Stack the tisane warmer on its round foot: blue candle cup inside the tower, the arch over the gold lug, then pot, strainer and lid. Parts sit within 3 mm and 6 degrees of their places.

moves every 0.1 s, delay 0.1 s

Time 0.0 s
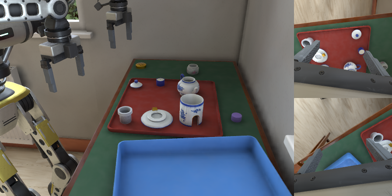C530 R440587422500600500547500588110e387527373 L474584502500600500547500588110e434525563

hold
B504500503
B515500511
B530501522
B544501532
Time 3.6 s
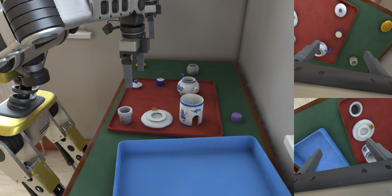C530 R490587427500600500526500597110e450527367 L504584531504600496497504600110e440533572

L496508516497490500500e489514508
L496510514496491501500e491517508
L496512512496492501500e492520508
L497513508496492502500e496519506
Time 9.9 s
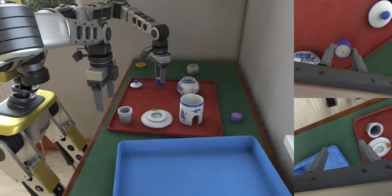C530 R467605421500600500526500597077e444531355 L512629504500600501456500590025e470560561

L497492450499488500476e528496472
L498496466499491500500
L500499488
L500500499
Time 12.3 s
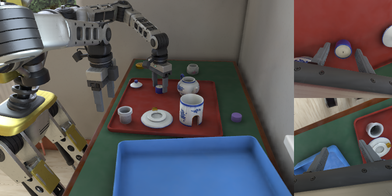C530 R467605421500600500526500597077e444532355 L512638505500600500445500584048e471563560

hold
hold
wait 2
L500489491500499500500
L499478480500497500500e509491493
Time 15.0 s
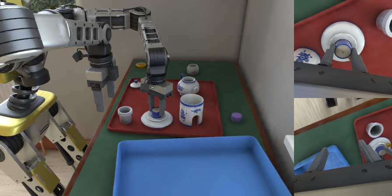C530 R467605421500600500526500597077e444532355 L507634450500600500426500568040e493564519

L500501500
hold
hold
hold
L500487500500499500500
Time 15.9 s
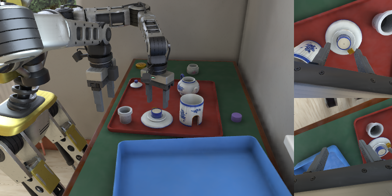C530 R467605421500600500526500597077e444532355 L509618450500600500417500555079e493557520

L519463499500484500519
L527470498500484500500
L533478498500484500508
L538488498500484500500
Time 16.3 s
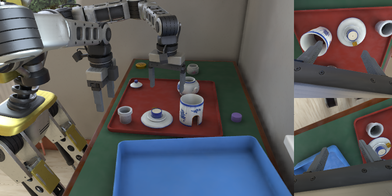C530 R467605421500600500526500597077e444531355 L522606449500600500405500533106e493551516

L540499498500484500500
L537512499500484500500
L532521499500485499500
L521523499500489499500
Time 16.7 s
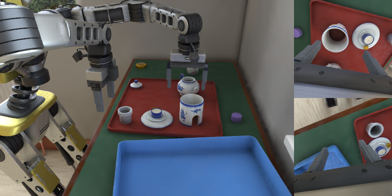C530 R467605421500600500526500597077e444531355 L536610448499600500401499512106e494554506

L509520499500492499500
L503512500
hold
L500500500500500500500
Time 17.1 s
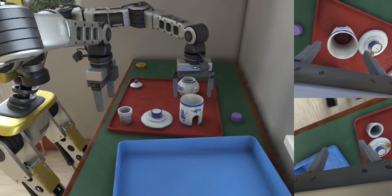C530 R467605421500600500526500597077e444531355 L538615447500600500400500504106e494557505

L500500500
hold
L500502500
L500510500
L500518500e500505499
L500522500
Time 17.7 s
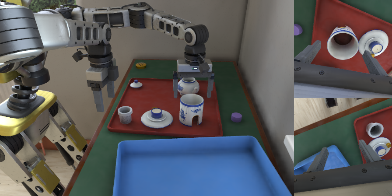C530 R467605421500600500526500597077e444532355 L538618447500600500400500504106e494559504

L500521500
L500517500
L500511500
L500505500
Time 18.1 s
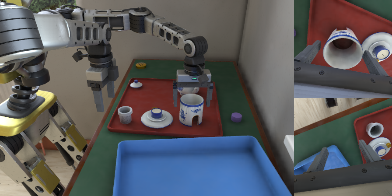C530 R467605421500600500526500597077e444532355 L538627447500600500400500504106e494562504

hold
hold
L500500500500500500462
hold
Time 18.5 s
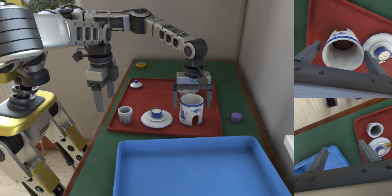C530 R467605421500600500526500597077e444532355 L538627447500600500400500504104e494562504

hold
hold
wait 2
L500493500500509500500
L499486500500519500500
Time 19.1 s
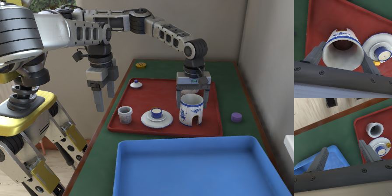C530 R467605421500600500526500597077e444532355 L538627448500600500400500506082e494562504

L498481500500526500500
L497479500500531500500
L495481500500534500500e500490504
L493483500500535500500e499488506
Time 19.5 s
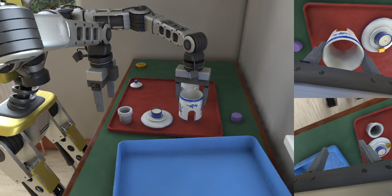C530 R467605421500600500526500597077e444531355 L537620448500600500412500547082e494559506

L492485500500535500500
L490486500500534500500
L489487500500534500500
L487488501500535500500
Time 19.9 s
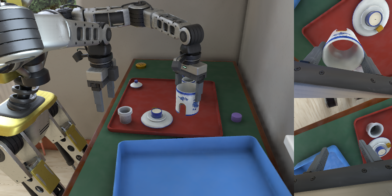C530 R467605421500600500526500597077e444532355 L533614448500600500449500586082e494556509

L486490501500535500500e498494511
L486491501500534500500e499494508
L485492500500534500500e499495507
L485493500500534500500e499497507
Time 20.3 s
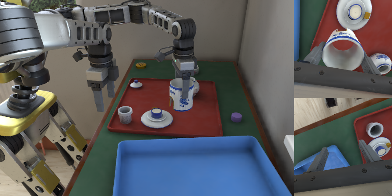C530 R467605421500600500526500597077e444532355 L527611449500600500500500600082e494554513

L485494501500534500500e499497507
L484495501500534500500e499498507
L484497501500535500500e499500507
L484498500500535500500e499500506
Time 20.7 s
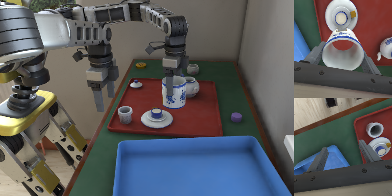C530 R467605421500600500526500597077e444531355 L520609449500600500551500586082e493553516

L484499501500534500500e499500506
L484499501500534500500e499502506
L484501501500534500500e499503506
L485503501500534500500e499501505
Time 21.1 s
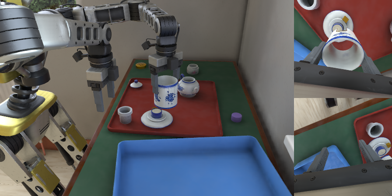C530 R467605421500600500526500597077e444532355 L513609450500600500588500548082e493554519

L486505500500534500500e499502505
L488507500500533500500e500505502
L492507500500528500500e500504501
L496506500500521500500e500504501
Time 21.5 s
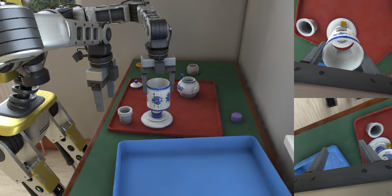C530 R467605421500600500526500597077e444531355 L507612450500600500600500499082e493556521

L499503500500511500500e500501500
hold
L500498500
hold
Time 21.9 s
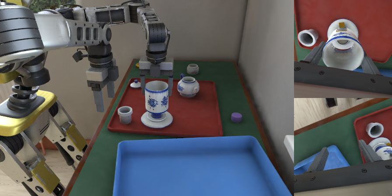C530 R467605421500600500526500597077e444532355 L507614450500600500599500484082e493557521

L499500500500500500500
L499510501
L500520501
L500518501
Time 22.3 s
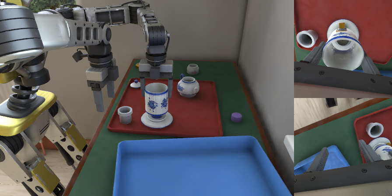C530 R467605421500600500526500597077e444532355 L507619450500600500599500484082e493559521

L500509500
L499505500
L499505500
L500504500
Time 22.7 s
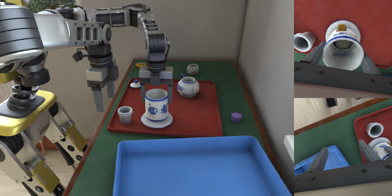C530 R467605421500600500526500597077e444532355 L507623450500600500599500484082e493561521

L500504500500500500516
hold
hold
L500501500
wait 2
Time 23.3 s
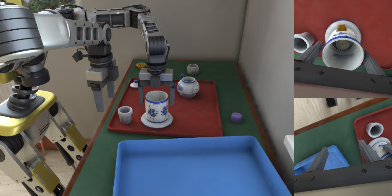C530 R467605421500600500526500597077e444532355 L507625450500600500599500484098e493562521

hold
R503504510 L500484500
R507509520 L501468502
R510513529 L510466514500496500500
R512517534 L519473527500492500505e494486519
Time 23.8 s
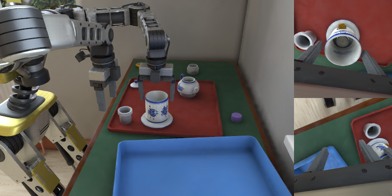C530 R469608426500600500526500597077e450533362 L507616451500600500599500485098e492557523

R512520537 L525483537500490500500e491491526
R512521536 L529493542500489500505e490495526
R511523532 L531500544500489500500
R509524527 L531503544500489500500
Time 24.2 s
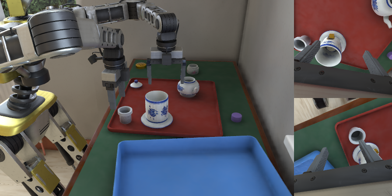C530 R475617442500600500526500597077e459539378 L520609468500600499600500501108e488555534

R506521518 L531505544501489500500
R503516510 L531507543501489500500
R502509504 L529510542500489500500
L527513540500490499500
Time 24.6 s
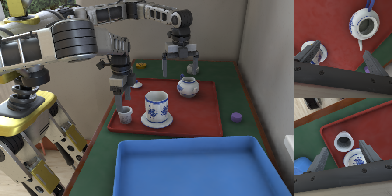C530 R477625449500600500526500597077e462544384 L534612487499600500598501518108e486558541

L521516530500492499500e499505503
L513515518500494500500e499503501
L506509508
L502503502
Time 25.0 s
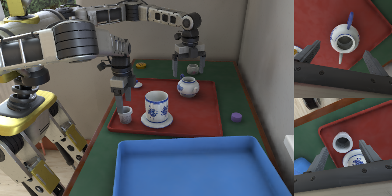C530 R478626449500600500526500597077e462544384 L543619498499600499596501529108e485560542

hold
hold
hold
R500505500 L500513499
R500510500 L500526499
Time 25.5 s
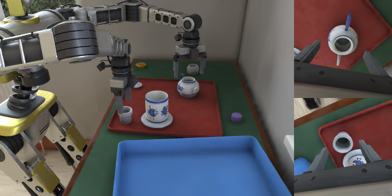C530 R478626449500600500526500597077e462545384 L543621498500600500596500529108e485561541

R500511500 L499532499
R499509500 L500530500
R499507500 L500522500
R500505500 L500513500
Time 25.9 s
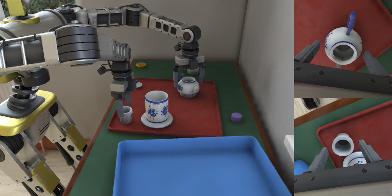C530 R477630449500600500526500597077e463547384 L543633498500600500596500529108e486566540

hold
R500501500 L500501500
R500500500500500500462 L500500500500500500472
hold
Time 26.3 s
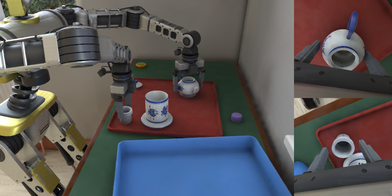C530 R477631449500600500526500597075e463547384 L543635498500600500596500529093e486567540

hold
hold
hold
hold
R498488493e496488492 L499485499500493500500
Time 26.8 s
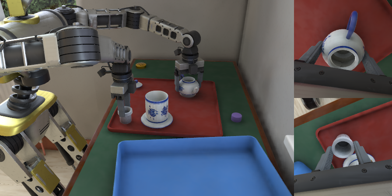C530 R477631449500600500526500597051e463547384 L543635498500600500596500529093e486567540

R495476485 L497470497500486500500e500485503
R491471472 L493458490500480499500e500480503
R489474461 L488455482500476500500
R487477456 L484459475500474500500
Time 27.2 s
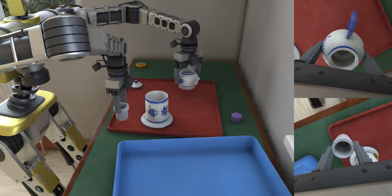C530 R474620437500600500526500597051e457538372 L539619494500600500583500555093e485560541

R486479455 L480465470500473500500
R487480454 L476471466500473500500
R487481454 L475476463500473500500e504487490
R486482454 L474481461500473501500e507488484
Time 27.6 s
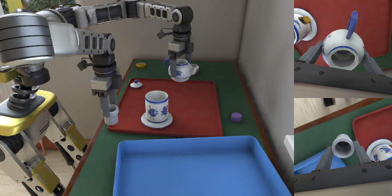C530 R467611417500600500526499597051e443534352 L529606479501600500554499584093e487554538

R487484456 L472485461500473501500e507490483
R490488465 L472489460500473500500e507492482
R493492476 L472493460500473500500e508493478
R497496488 L472499460499473500500e508495476
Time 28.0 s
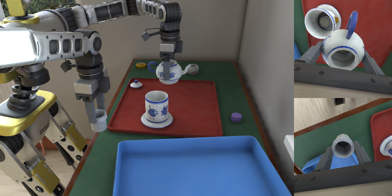C530 R462605401500600500526500597051e429534340 L514602460500600501511499599093e490550529

L474505463499475500500e507498477
L482510474499481500500
L490512486500487500500
L496508495
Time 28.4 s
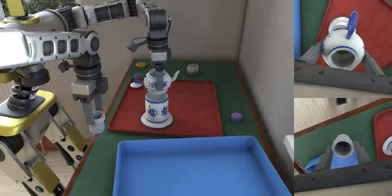C530 R462605401500600500526500597051e428534339 L507606450500600500485500599093e492551521

hold
hold
hold
L501502500
L501506500
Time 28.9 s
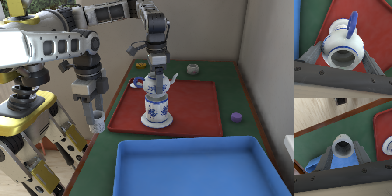C530 R462605401500600500526500597051e428534339 L507607450500600500485500599093e492551521

L501509500
L500510500
L500511500
L500510500
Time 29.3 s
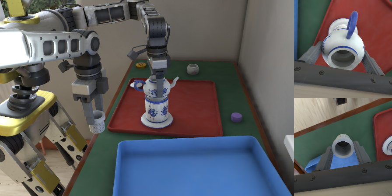C530 R462605401500600500526500597051e428534339 L507611450500600500485500599093e492554521

L500507500
L500505500500499500516
hold
hold
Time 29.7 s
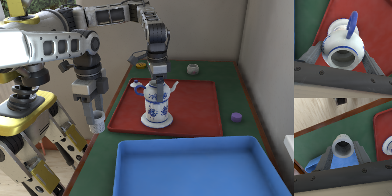C530 R462605401500600500526500597051e428534339 L507614450500600500484500599109e493555521

hold
hold
hold
R505490506 L500486500
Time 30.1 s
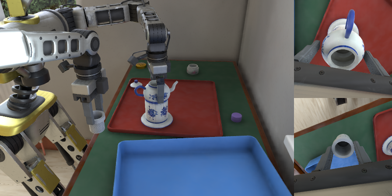C530 R462605401500600500526500597051e428534339 L507614450500600500484500599109e493555521

R512480514 L499470501
R519476523e517484522 L498460506e496479506
R525477529e523484529 L495460514500500501495
R528479533e525487532 L490471528
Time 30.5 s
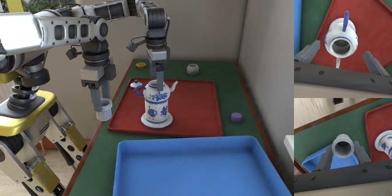C530 R472594412500600500526500597051e436528348 L506597455500600500484500599104e491547524

R529482534e524490534 L486486541500499500482
R530485535 L483497547
R530486535 L483502547500499500483
R530488534 L483506547
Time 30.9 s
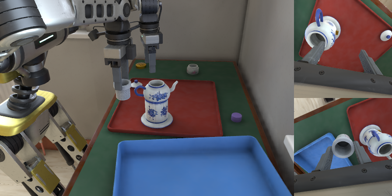C530 R484588425499600500526500597051e447525364 L500596473501600500483500599069e483548543

R530489535 L483510547500499500483
R530491536 L484513546
R531494536e515504544 L484516545501500501487
R531500535e513507545 L484519544501499501500
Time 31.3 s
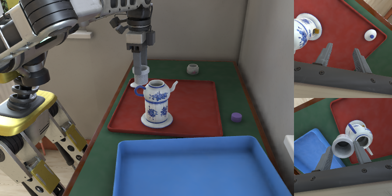C530 R500584442499600500526500597051e456527382 L493602496500600500482500598039e469553562

R528506531e511512542 L485522543
R519512521 L486527540
R509515510 L487532536500499500500
R504510502 L489537530
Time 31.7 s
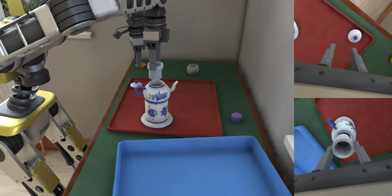C530 R507589450500600500525500597051e460532395 L488613512500600500480500598039e450560574

L491539524
L495535516
L498527507501499500500
L499515502
